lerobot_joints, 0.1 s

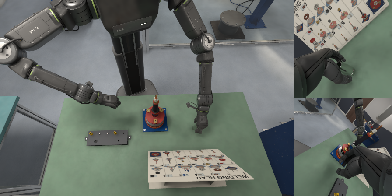R joints 83 74 -124 121 94 -25 -43, 348 -220 204, 0 0 -100, 25 97 0, 14, tips 13 26 104, 20 53 105, 5 52 105, -9 34 55, -18 33 50. L joints 46 26 -76 47 59 -22 8, 603 200 42, 0 0 -100, -94 34 0, 44, tips 13 -11 105, 20 -68 105, 5 -68 105, -8 -34 56, -18 -33 50. Torso joints 857. Base. Camera 741 -161 936, -44 15 -89, 37 93 -2
{"right_j1.pos": 82.9, "right_j2.pos": 73.9, "right_j3.pos": -123.5, "right_j4.pos": 121.0, "right_j5.pos": 94.1, "right_j6.pos": -25.0, "right_j7.pos": -43.4, "right_grip.pos": 18, "right_thumb_x.pos": 12.6, "right_thumb_y.pos": 25.6, "right_thumb_z.pos": 104.5, "right_index_x.pos": 20.2, "right_index_y.pos": 52.6, "right_index_z.pos": 105.0, "right_middle_x.pos": 5.2, "right_middle_y.pos": 52.1, "right_middle_z.pos": 105.4, "right_ring_x.pos": -8.6, "right_ring_y.pos": 33.6, "right_ring_z.pos": 55.4, "right_little_x.pos": -18.1, "right_little_y.pos": 32.7, "right_little_z.pos": 49.7, "left_j1.pos": 45.8, "left_j2.pos": 26.0, "left_j3.pos": -76.1, "left_j4.pos": 47.2, "left_j5.pos": 58.6, "left_j6.pos": -21.9, "left_j7.pos": 8.0, "left_grip.pos": 55, "left_thumb_x.pos": 12.7, "left_thumb_y.pos": -10.9, "left_thumb_z.pos": 104.5, "left_index_x.pos": 19.8, "left_index_y.pos": -67.6, "left_index_z.pos": 105.3, "left_middle_x.pos": 5.3, "left_middle_y.pos": -67.5, "left_middle_z.pos": 105.5, "left_ring_x.pos": -8.2, "left_ring_y.pos": -33.6, "left_ring_z.pos": 55.5, "left_little_x.pos": -17.8, "left_little_y.pos": -32.7, "left_little_z.pos": 50.3, "t1.pos": 857.4, "forward.pos": 0.0, "left.pos": 0.0, "turn_left.pos": 0.0}

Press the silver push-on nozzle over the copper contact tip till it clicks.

{"right_j1.pos": 82.9, "right_j2.pos": 73.9, "right_j3.pos": -123.5, "right_j4.pos": 121.0, "right_j5.pos": 94.2, "right_j6.pos": -25.0, "right_j7.pos": -43.4, "right_grip.pos": 17, "right_thumb_x.pos": 13.0, "right_thumb_y.pos": 24.8, "right_thumb_z.pos": 104.0, "right_index_x.pos": 20.3, "right_index_y.pos": 52.5, "right_index_z.pos": 105.1, "right_middle_x.pos": 5.2, "right_middle_y.pos": 52.5, "right_middle_z.pos": 105.5, "right_ring_x.pos": -8.7, "right_ring_y.pos": 34.3, "right_ring_z.pos": 54.8, "right_little_x.pos": -17.1, "right_little_y.pos": 32.5, "right_little_z.pos": 49.3, "left_j1.pos": 45.7, "left_j2.pos": 25.9, "left_j3.pos": -76.1, "left_j4.pos": 47.1, "left_j5.pos": 58.5, "left_j6.pos": -21.8, "left_j7.pos": 8.1, "left_grip.pos": 44, "left_thumb_x.pos": 12.7, "left_thumb_y.pos": -15.9, "left_thumb_z.pos": 104.5, "left_index_x.pos": 19.8, "left_index_y.pos": -62.6, "left_index_z.pos": 105.3, "left_middle_x.pos": 5.2, "left_middle_y.pos": -62.5, "left_middle_z.pos": 105.5, "left_ring_x.pos": -8.2, "left_ring_y.pos": -33.6, "left_ring_z.pos": 55.6, "left_little_x.pos": -17.6, "left_little_y.pos": -32.7, "left_little_z.pos": 50.4, "t1.pos": 857.4, "forward.pos": 0.2, "left.pos": 0.1, "turn_left.pos": 0.0}
